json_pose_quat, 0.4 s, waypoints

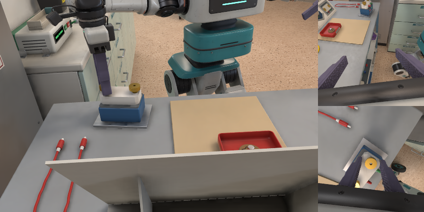R 398 -540 101, 0 0 -100, -100 -1 0, 48. L 451 110 188, -9 -82 -56, -100 4 9, 128. Camera 1065 -589 449, -80 24 -55, 32 95 -6
{"right": {"position": [0.398, -0.540, 0.101], "rotation": [0.001, 0.712, -0.702, 0.000], "gripper": 0.048}, "left": {"position": [0.451, 0.110, 0.188], "rotation": [0.364, 0.625, -0.624, 0.295], "gripper": 0.128}}

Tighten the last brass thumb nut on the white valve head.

{"right": {"position": [0.398, -0.539, 0.115], "rotation": [0.001, 0.746, -0.666, 0.000]}}
